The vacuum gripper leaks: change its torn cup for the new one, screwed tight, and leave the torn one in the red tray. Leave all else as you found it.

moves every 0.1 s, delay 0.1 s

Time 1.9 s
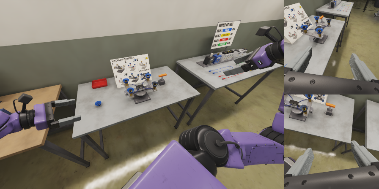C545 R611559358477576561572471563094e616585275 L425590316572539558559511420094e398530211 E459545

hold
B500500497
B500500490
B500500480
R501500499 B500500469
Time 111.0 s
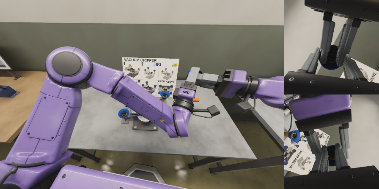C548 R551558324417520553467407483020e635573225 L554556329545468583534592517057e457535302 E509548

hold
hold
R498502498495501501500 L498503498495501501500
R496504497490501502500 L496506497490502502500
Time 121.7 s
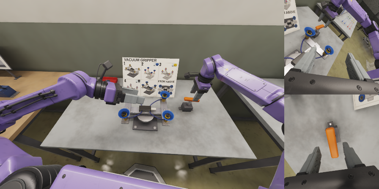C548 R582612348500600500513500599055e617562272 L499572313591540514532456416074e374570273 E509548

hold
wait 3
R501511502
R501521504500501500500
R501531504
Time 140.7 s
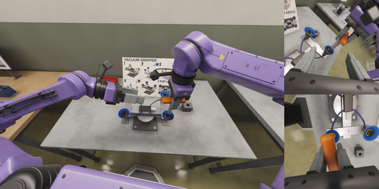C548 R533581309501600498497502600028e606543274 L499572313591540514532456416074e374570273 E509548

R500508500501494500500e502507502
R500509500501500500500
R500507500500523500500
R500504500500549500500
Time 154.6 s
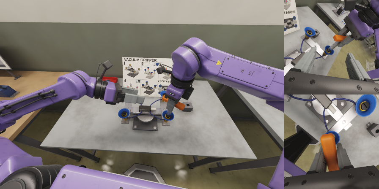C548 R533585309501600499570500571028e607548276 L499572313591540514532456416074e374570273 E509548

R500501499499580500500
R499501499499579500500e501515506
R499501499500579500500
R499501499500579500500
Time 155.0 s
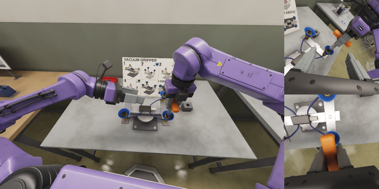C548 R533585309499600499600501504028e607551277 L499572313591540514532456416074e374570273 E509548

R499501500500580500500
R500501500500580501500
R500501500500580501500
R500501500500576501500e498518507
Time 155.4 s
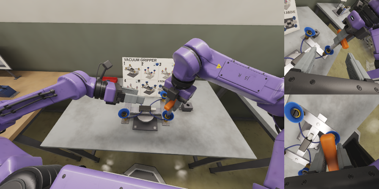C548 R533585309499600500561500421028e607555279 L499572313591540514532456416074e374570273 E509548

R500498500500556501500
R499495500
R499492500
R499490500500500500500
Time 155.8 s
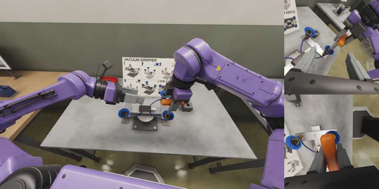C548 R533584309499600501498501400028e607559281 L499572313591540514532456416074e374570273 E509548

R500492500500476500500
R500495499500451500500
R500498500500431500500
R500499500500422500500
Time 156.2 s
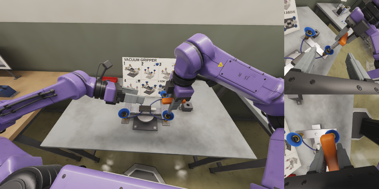C548 R533582309499600500514501401028e606557280 L499572313591540514532456416074e374570273 E509548

R500500500500419501500
R500499500500417501500
R500499499500417501500
R501499499500417500500
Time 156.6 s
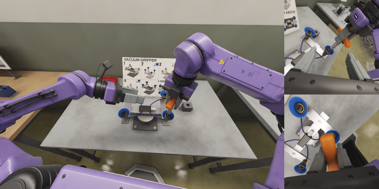C548 R532582309499600499584501446028e607552278 L499572313591540514532456416074e374570273 E509548

R501500499500417500500e499489496
R500500500500416500500
R500500500500416501500
R500499500500416501500
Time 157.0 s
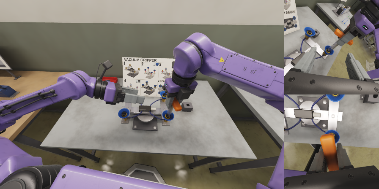C548 R533582309500600498595501532028e607548276 L499572313591540514532456416074e374570273 E509548

R500499500500417501500
R500499500500421500500
R500499500500442500500
R500500500500466500500
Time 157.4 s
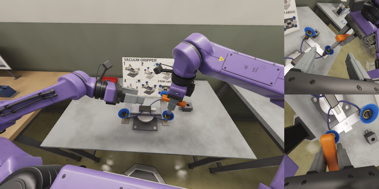C548 R533582309501600498545501590028e606544275 L499572313591540514532456416074e374570273 E509548

hold
R501500499499495500500
hold
hold
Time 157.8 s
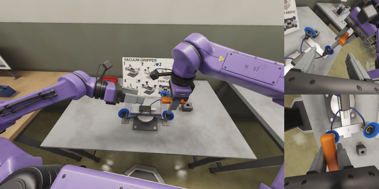C548 R533582309501600499506501600028e606543274 L499572313591540514532456416074e374570273 E509548

R500499500
hold
R500500500501499500500
R500501500501494500500
R500502500501489500500
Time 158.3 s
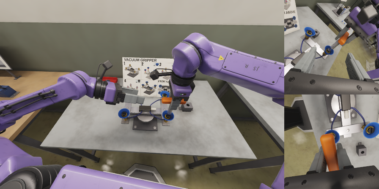C548 R533582309501600498505502600028e606543274 L499572313591540514532456416074e374570273 E509548

R500502500501489500500
R500503500
R500506500
R500508500
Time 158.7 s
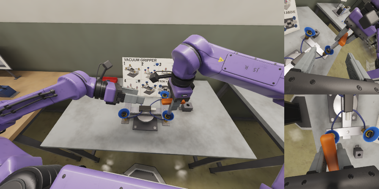C548 R533583309502600499495501600028e606543274 L499572313591540514532456416074e374570273 E509548

R500507500
hold
hold
hold
R500501500500517500500e500505503
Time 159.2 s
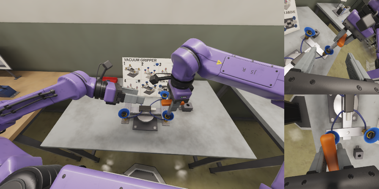C548 R533585309501600500494501600028e607544274 L499572313591540514532456416074e374570273 E509548

R500501500500533500500
R500501500500547500500
R500501500500553500500
R500501500500555500500
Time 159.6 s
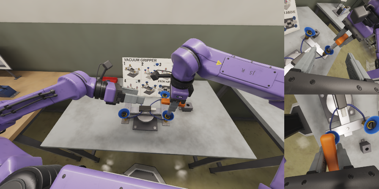C548 R533585309501600499526501596028e607546275 L499572313591540514532456416074e374570273 E509548

R500501500500556500500
R500501500500556500500
R500501500500556500500e501511504
R500501500500556500500
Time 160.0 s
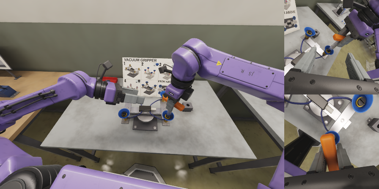C548 R533585309500600499576501565028e607547276 L499572313591540514532456416074e374570273 E509548

R500501500500556500500
R500501500500556500500
R500501500500556500500
R500501500500556500500
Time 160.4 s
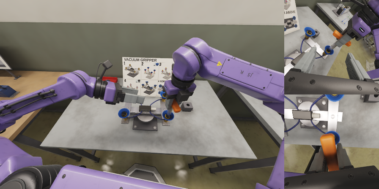C548 R533585309500600499598501519028e607550277 L499572313591540514532456416074e374570273 E509548

R500501500500556500500
R500501500500556500500
R500501500500556500500e500512505
R500501500500556500500
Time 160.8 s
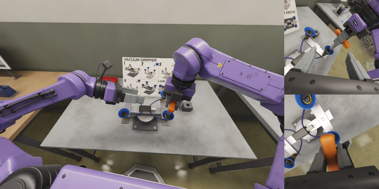C548 R533585309499600499589501454028e607552278 L499572313591540514532456416074e374570273 E509548

R500501500500553500500
R500501500500540501500
hold
hold
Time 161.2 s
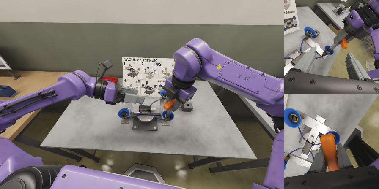C548 R533585309499600500557501418028e607555279 L499572313591540514532456416074e374570273 E509548

R500501500500507500500
hold
hold
R500501500500501500500
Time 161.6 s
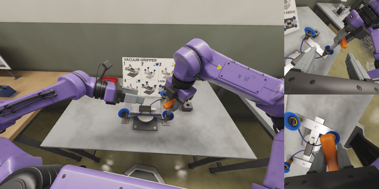C548 R533585309499600500552501415028e607556279 L499572313591540514532456416074e374570273 E509548

R500499500500499500500
R500489500
R503479502500500500500
R515473513500504500500
R530475525500510500500
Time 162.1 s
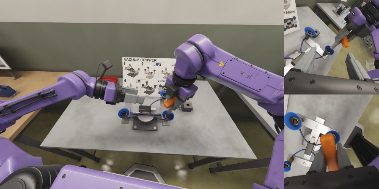C548 R533583309499600500553501415028e607554279 L499572313591540514532456416074e374570272 E509548

R547482538500515500500
R558488546500518500500
R564492550501520500500
R565496551501520500500
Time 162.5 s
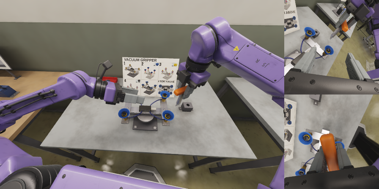C548 R547576321499600500539500408028e610550275 L499572313591540514532456416074e374570273 E509548

R565504550501522500500
R563516549501522499500
R557534544501523499500
R550550539501522499500
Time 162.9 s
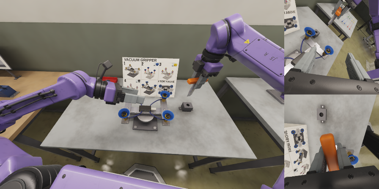C548 R566577337498600501517501401028e613550272 L499572313591540514532456416074e374570273 E509548

R541563532500522500500
R534569527500520500500
R525567520500516500500
R517562514501512499500e506536501
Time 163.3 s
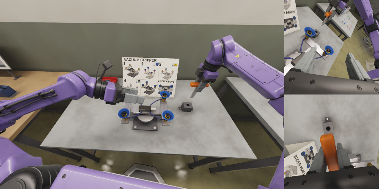C548 R579596347499600501494500400028e615559273 L499572313591540514532456416074e374570273 E509548

R509552507
R504543503
R501528501
hold
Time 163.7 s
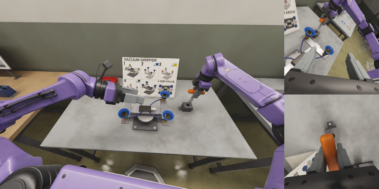C548 R583611349500600501486501401028e617569273 L499572313591540514532456416074e374570272 E509548

hold
hold
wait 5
R499503499500500501500
R498508499
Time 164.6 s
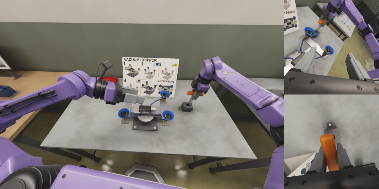C548 R583615350500600502486501401028e617571273 L499572313591540514532456416074e374570273 E509548

R498514499499500501500
R499519499
R500520499
R500518500
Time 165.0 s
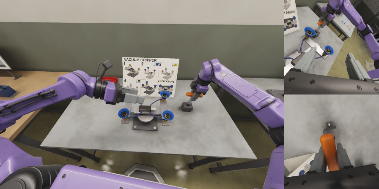C548 R582618349499600501486501401028e617573273 L499572313591540514532456416074e374570273 E509548

hold
hold
hold
hold
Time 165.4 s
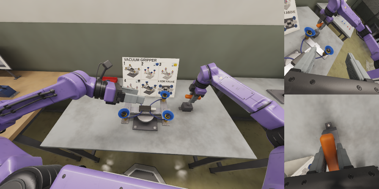C548 R582623349499600501486500401028e617575273 L499572313591540514532456416074e374570273 E509548

R500506500
R500512500
R500515499
R500513499
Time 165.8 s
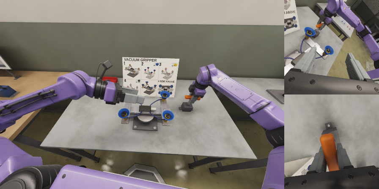C548 R582625349499600501486500401028e617575273 L499572313591540514532456416074e374570273 E509548

hold
R500504500500500500527
hold
hold
